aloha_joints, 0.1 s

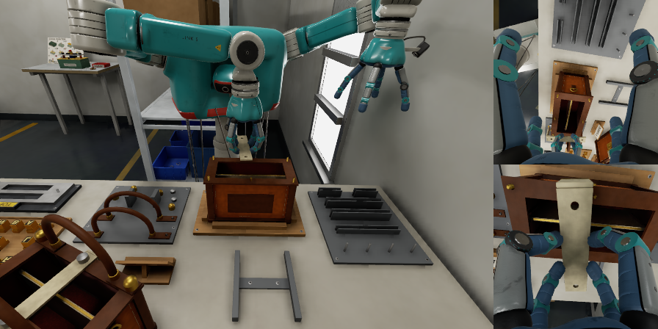R joints 96 42 -82 95 101 -83 43, 458 -102 1044, 0 0 -100, 88 47 0, 38, tips 0 -26 122, 25 0 122, 0 25 122, -25 0 122. L joints 105 43 -83 67 -70 95 78, 549 174 1160, 0 0 -100, 84 54 0, 126, tips 0 72 124, 73 0 123, 0 -73 124, -73 0 123. Torso joints 492. Base. Camera 928 -299 1306, -78 34 -53, 39 92 3
[1.834, 0.755, -1.452, 1.168, -1.229, 1.655, 1.355, 1.00, 0.000, 0.072, 0.124, 0.073, 0.000, 0.123, 0.000, -0.073, 0.124, -0.073, 0.000, 0.123, 1.667, 0.727, -1.438, 1.652, 1.760, -1.447, 0.751, 0.30, 0.000, -0.026, 0.122, 0.025, 0.000, 0.122, 0.000, 0.025, 0.122, -0.025, 0.000, 0.122, 0.492, 0.000, 0.000, 0.000]

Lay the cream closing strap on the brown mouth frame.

[1.834, 0.755, -1.452, 1.168, -1.229, 1.655, 1.356, 1.00, 0.000, 0.072, 0.124, 0.072, 0.000, 0.124, 0.000, -0.072, 0.124, -0.072, 0.000, 0.123, 1.663, 0.671, -1.450, 1.592, 1.748, -1.428, 0.833, 0.18, 0.000, -0.015, 0.118, 0.007, 0.000, 0.114, 0.000, 0.007, 0.115, -0.007, 0.000, 0.115, 0.492, 0.000, 0.000, 0.000]
